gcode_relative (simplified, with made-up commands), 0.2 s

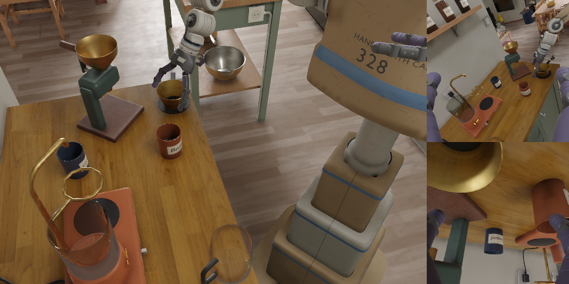R 218 -576 114, 54 -13 -83, 23 97 0, 120, tips 0 -68 146, 0 68 147. L 278 -13 562, 8 -99 -15, -93 -2 -37, 126, tips 0 75 146, 0 -74 147. Camera 845 75 897, -53 -40 -75, -61 79 0

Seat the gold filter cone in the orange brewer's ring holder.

T1 G91 G1 X-5.7 Y-3.7 Z-1.2
